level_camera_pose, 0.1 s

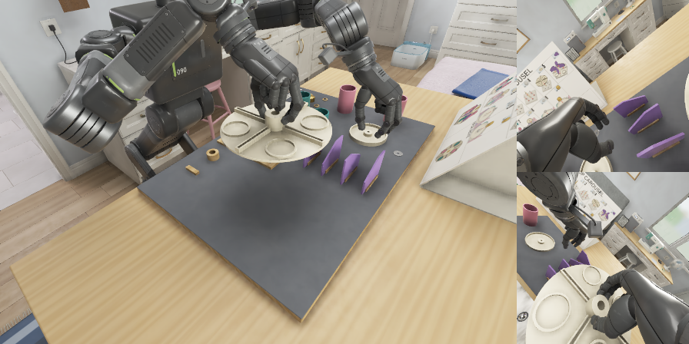R 21 265 473, 0 100 0, 91 0 -42, 32, tips 15 21 124, 24 68 126, 6 68 125, -10 41 59, -21 40 53. L 241 352 543, 0 100 0, -76 0 65, 26, tips 15 -26 125, 24 -67 126, 6 -67 125, -10 -40 66, -21 -39 59. Base. Camera 1341, -3 66 75, 100 5 0
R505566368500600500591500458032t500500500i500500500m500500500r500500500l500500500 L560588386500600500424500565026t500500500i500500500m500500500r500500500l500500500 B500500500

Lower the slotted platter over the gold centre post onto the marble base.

R503558384500600500591500458017t502522495i498489497m500489496r500501498l500501499 L560588386500600500424500565027m500499500
